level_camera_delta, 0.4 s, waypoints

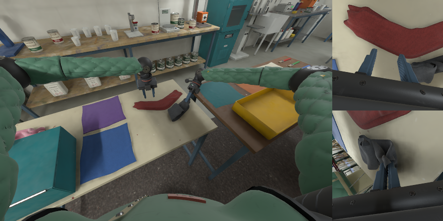R 150 580 613, -47 67 -57, 43 74 52, 5. L -111 510 586, 2 100 1, 98 -3 21, 45. Base. Head -5 48. Camera 621, 0 75 66, 100 0 0

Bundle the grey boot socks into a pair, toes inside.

R500501500500500500495 L408543520501530495504 B500500500
